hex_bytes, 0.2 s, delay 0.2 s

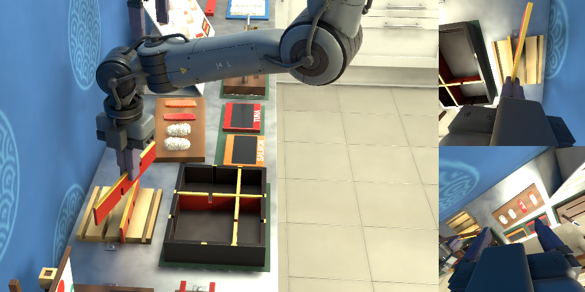R -147 515 1240, 0 100 0, 41 0 91, 94. L -168 678 930, -1 100 0, -93 -1 37, 5. Base. Camera 784, 0 56 83, 100 0 0

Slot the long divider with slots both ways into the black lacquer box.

80080080080080080000070768F7FB7F7811CF6FFF800800800
